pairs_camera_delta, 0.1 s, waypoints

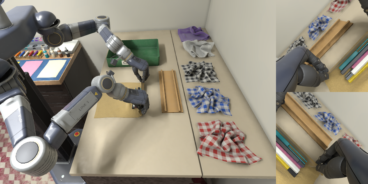R 16 70 783, 19 68 70, 96 -28 2, 0, tips 15 40 125, 21 51 126, 3 48 125, -13 46 122, -28 49 109. L 26 -66 924, 19 73 66, -94 -7 34, 0, tips 17 -38 125, 22 -51 126, 8 -49 126, -13 -46 122, -28 -48 109. Base. Camera 641, -7 -72 -70

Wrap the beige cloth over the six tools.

R: position x=-4 y=+0 z=-2 rotation rx=+0.2 ry=+1.1 rz=-1.2 thumb thumb_x=+5 thumb_y=+39 thumb_z=-22 index index_x=-3 index_y=-24 index_z=-12 middle middle_x=+2 middle_y=-11 middle_z=-7 ring ring_x=+0 ring_y=+1 ring_z=+0 little little_x=+0 little_y=+0 little_z=+0 | L: position x=-3 y=-2 z=+0 rotation rx=+0.2 ry=+0.0 rz=-0.1 thumb thumb_x=+4 thumb_y=-41 thumb_z=-23 index index_x=-3 index_y=+24 index_z=-13 middle middle_x=-3 middle_y=+12 middle_z=-6 ring ring_x=+0 ring_y=+0 ring_z=+0 little little_x=+0 little_y=-1 little_z=+0 | base forward=+0 left=+0 turn_left=+0.0
